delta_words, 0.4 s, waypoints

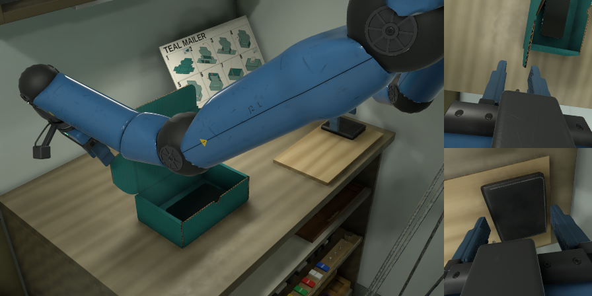R 369 718 1320, 10 99 13, 65 -16 74, 94. L -265 557 873, 28 89 36, 74 4 -67, 35. Base. Camera 774, -1 53 85, 100 1 0

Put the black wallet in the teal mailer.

R right 3 down 19 away 4 tipaway 0 L right 0 B500500500
